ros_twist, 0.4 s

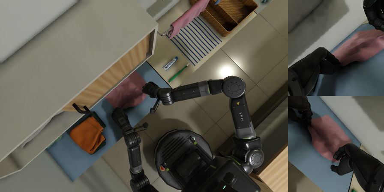R 598 -100 40, -6 -1 -100, 98 21 -6, 24, tips 15 27 125, 21 67 125, 4 66 126, -13 67 122, -27 69 109. L 644 97 21, 46 -9 -88, -87 17 -47, 0, tips 16 -41 125, 23 -52 126, 6 -48 126, -13 -47 122, -28 -49 109. Base. Camera 508 28 1179, 9 -8 -99, -67 -74 0

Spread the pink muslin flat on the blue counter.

right_twist: {linear: {x: 0.000, y: 0.000, z: 0.000}, angular: {x: 0.00, y: 0.00, z: 0.00}}
right_gripper: {position: 0.024}
right_thumb: {thumb_x: 0.000, thumb_y: 0.000, thumb_z: 0.000}
right_index: {index_x: 0.000, index_y: 0.000, index_z: 0.000}
right_middle: {middle_x: 0.000, middle_y: 0.000, middle_z: 0.000}
right_ring: {ring_x: 0.000, ring_y: 0.000, ring_z: 0.000}
right_little: {little_x: 0.000, little_y: 0.000, little_z: 0.000}
left_twist: {linear: {x: -0.001, y: 0.001, z: 0.010}, angular: {x: 0.01, y: 0.04, z: 0.00}}
left_gripper: {position: 0.000}
left_thumb: {thumb_x: 0.000, thumb_y: 0.000, thumb_z: 0.000}
left_index: {index_x: 0.000, index_y: 0.000, index_z: 0.000}
left_middle: {middle_x: 0.000, middle_y: 0.000, middle_z: 0.000}
left_ring: {ring_x: 0.000, ring_y: 0.000, ring_z: 0.000}
left_little: {little_x: 0.000, little_y: 0.000, little_z: 0.000}
cmd_vel: {linear: {x: 0.000, y: 0.000}, angular: {z: 0.000}}
